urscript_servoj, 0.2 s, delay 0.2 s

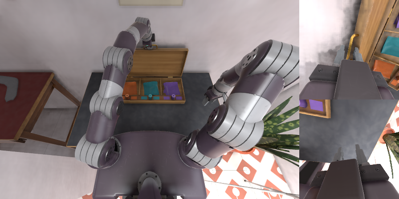R joints 31 14 26 109 0 30 -51, 352 -366 954, 1 0 -100, 33 -94 0, 40. L joints -16 62 -13 51 0 46 -76, 715 -4 1097, 54 -16 -83, -84 0 -55, 29. Torso joints 718. Base. Head 0 60. Camera 10 -2 1577, 50 0 -87, 0 -100 0
servoj([0.5465, 0.2470, 0.4596, 1.8956, 0.0027, 0.5315, -0.8899]) # right
rq_move(145) # right
servoj([-0.2842, 1.0755, -0.2280, 0.8974, 0.0038, 0.7952, -1.3347]) # left
rq_move(175) # left
set_torso([0.718])
set_base([0.000, 0.000, 0.0000])
set_head([-0.0012, 1.0455])

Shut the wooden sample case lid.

servoj([-0.2838, 1.0774, -0.2276, 0.8949, 0.0037, 0.7925, -1.3348]) # left
set_head([-0.0021, 1.0436])
